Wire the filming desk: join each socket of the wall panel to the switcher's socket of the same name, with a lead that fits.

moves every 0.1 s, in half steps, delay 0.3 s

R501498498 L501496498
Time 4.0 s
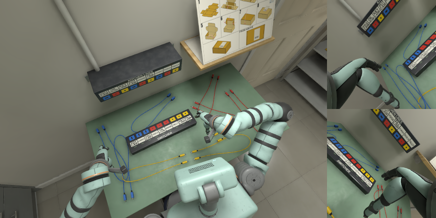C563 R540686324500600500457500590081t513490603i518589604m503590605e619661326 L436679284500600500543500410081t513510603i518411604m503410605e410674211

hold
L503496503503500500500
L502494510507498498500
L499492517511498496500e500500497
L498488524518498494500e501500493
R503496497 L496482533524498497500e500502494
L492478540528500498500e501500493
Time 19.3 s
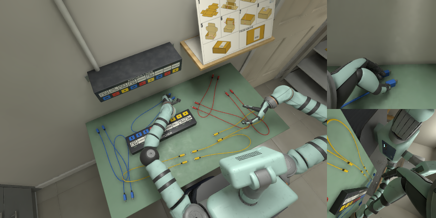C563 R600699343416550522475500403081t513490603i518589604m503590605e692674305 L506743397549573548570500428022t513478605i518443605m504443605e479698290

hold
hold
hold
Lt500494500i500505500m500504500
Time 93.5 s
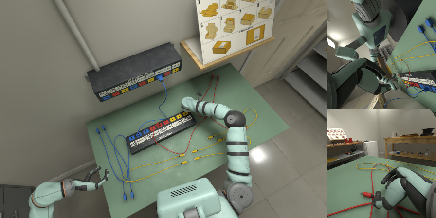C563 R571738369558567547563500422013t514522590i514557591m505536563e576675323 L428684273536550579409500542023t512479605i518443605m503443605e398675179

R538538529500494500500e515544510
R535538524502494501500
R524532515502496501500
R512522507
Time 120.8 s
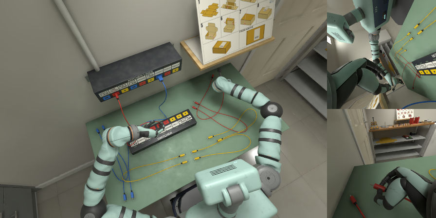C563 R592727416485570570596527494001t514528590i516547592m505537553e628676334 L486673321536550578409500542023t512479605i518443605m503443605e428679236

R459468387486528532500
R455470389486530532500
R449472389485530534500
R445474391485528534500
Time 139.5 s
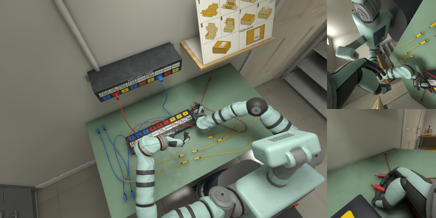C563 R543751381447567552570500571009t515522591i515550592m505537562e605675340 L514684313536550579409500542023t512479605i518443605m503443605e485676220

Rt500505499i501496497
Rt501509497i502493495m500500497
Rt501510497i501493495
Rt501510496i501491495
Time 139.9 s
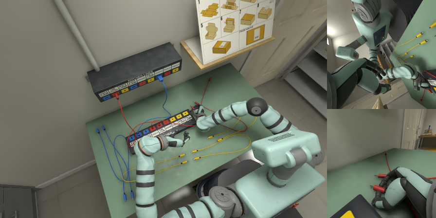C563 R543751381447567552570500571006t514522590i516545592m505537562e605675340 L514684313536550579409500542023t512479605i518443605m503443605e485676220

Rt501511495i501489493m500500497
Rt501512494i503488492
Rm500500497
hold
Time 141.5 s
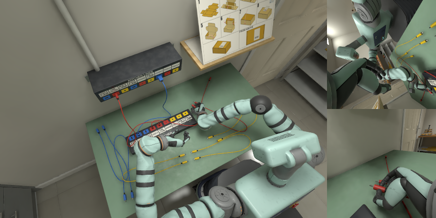C563 R542741381444565551571506570003t515526590i516546592m505538553e609667341 L514684313537550579409500542023t512479605i518443605m503443605e485676220

R483470470473520563500t500506497
R479472466471520562500t500508496i502489492
R477476462470522561500
R475478461465524560500i502489492
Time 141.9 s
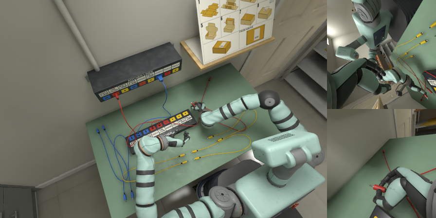C563 R539731376427546551568544558003t515526590i516546592m505538553e617665347 L514684313537550579409500542023t512479605i518443605m503443605e485676220

R472478458465524557500t501510495i502487491
R471480457464524556500t501512493i502485489
R469484456461526553500
R469484456459528552500
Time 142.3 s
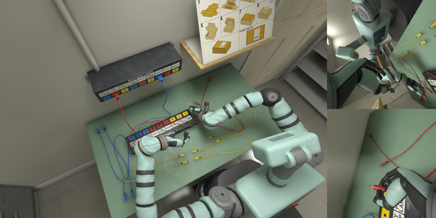C563 R533725368421523556546583531003t514526590i517546592m505538553e620671351 L514684313536550579409500542023t512479605i518443605m503443605e485676220

R469484456458528551500t502510495i503487491
R468486457456526549500t502512493i503485489
R467488459453526547500t502514492i504484487
R467490462451528545500t502516491i504483486
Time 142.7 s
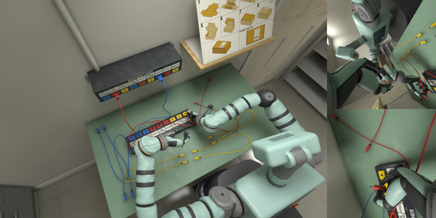C563 R525722358427511568511599496003t514526590i516546592m505538553e618679353 L514684313536550579409500542023t512479605i518443605m503443605e485676220

R467490465450528544500e482534493
R465490468450528544500e482528490
R466492469450528541500e484528491
R468494476447526539500e485534493 L503504500
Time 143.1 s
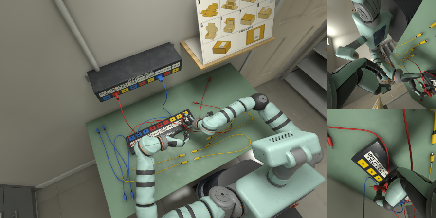C563 R518720350439515578473588461003t514526590i516546592m505538553e614688353 L514684313536550578409500542023t512479605i518443605m503443605e485676220

R469494481445526537500t502515492i504483487e488534493 L499514502
R469494484445526537500e488540493 L493534505
R469496490444524536500t503515491i504482486e491546492 L486560507
R467500501446522533500e492534494 L481578507
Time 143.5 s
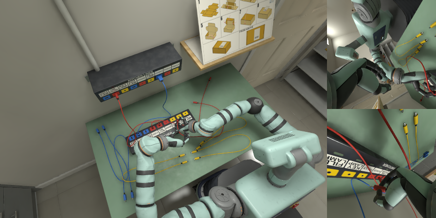C563 R509719344451534580436548440003t514527590i516546592m505538553e611694350 L514685314537550578409500542023t512479605i518443605m503443605e485675220

R469506516453520528500e492524494 L479584509
R468514525465514520500e491530489 L484576507
R469520537481508513500e487532484 L489552507
R475522536491502508500e487528484 L495528503
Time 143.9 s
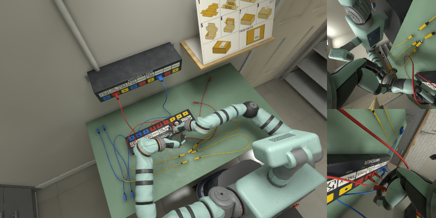C563 R502720343454552572420510441003t514527590i516546592m505538553e609701349 L510700315537550579409500542023t512479605i518443605m503443605e484678221

R487520525e489518488 L500510500
R494512513502500501500
Rt502512493i504485489
Rt501508495i502488492m500500499 L503496497
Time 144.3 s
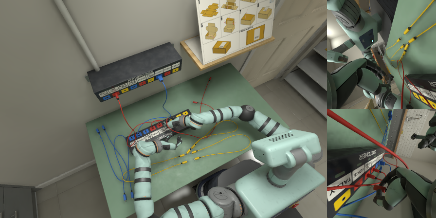C563 R495726351453559566416495445003t514527590i516546592m505538553e607706346 L507711317537550579409500542023t512479605i518443605m503443605e483680223

Rt501505497i502491494
hold
hold
R504502498496500499500
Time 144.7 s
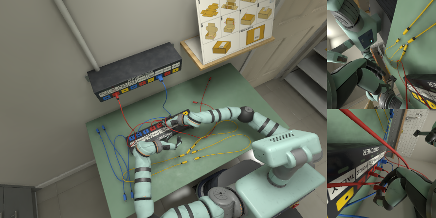C563 R494727352453558566416495445003t514527590i516546592m505538552e606707346 L507711317536550579409500542023t512479605i518443605m503443605e483680222

R504506498490500499500
R506512500486500498500
R506516500484498497500
R504516498488498498500t501509497i502489494m500500501
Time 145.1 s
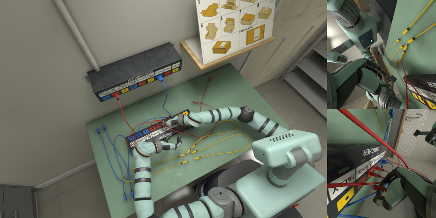C563 R494728352453560565416494446003t514526590i516546592m505538552e606707346 L507711317536550579409500542023t512479605i518443605m503443605e483680222

R504514498493500499500
R504510498
R504504498
R503502500t502510495i502487492
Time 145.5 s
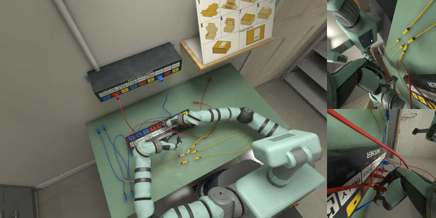C563 R495732352454567559417490446003t514526590i516546592m505538552e607710346 L507711317536550579409500542023t512479605i518443605m503443605e483680222

Rt502512494i502486491
Rt503514493i503484489
Rt503516492i504483488
Rt504520488i505479483
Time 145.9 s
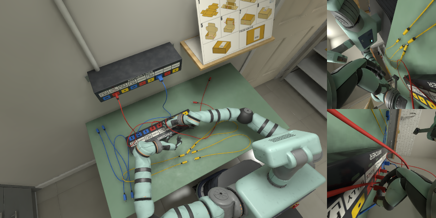C563 R495734351454567558417490446003t514526590i516545593m505538553e606710345 L507710317536550579409500542023t512479605i518443605m503443605e483680222

R503504500t504525484i506476478
R504508501t505525483
R504512501i507475477
R503512503t505526483
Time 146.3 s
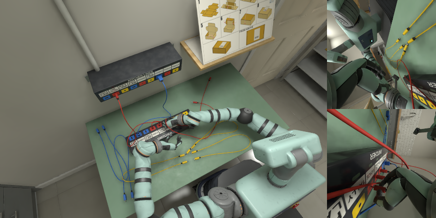C563 R495734351454567558417490446003t513526590i516545592m505538553e606711345 L507710317536550579409500542023t512479605i518443605m503443605e483680222

R503514503
R502516501
R502520501
R502522504
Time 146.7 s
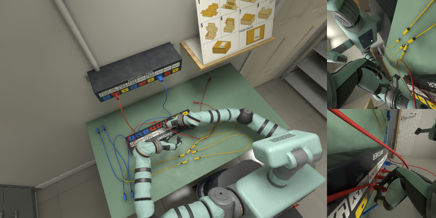C563 R495735351454567558417489446002t512528590i515546593m505538553e607712345 L508710316536550579409500542023t512479605i518443605m503443605e483680223

hold
hold
R503506503
R503500503
